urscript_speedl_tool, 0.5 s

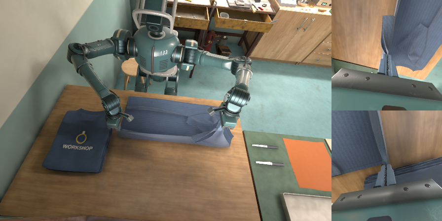R -203 774 369, -1 99 -11, -9 -11 -99, 4. L 299 644 326, 0 99 -11, 9 10 99, 3. Base. Camera 1663, 6 84 54, 100 -7 0

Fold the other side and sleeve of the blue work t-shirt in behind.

speedl(in_tool([0.001, -0.029, 0.001, -0.11, 0.01, 0.01]), a=5) # right
rq_move(241) # right
speedl(in_tool([-0.001, 0.085, 0.002, 0.04, 0.01, 0.03]), a=5) # left
rq_move(242) # left
set_base([0.000, 0.000, 0.000])
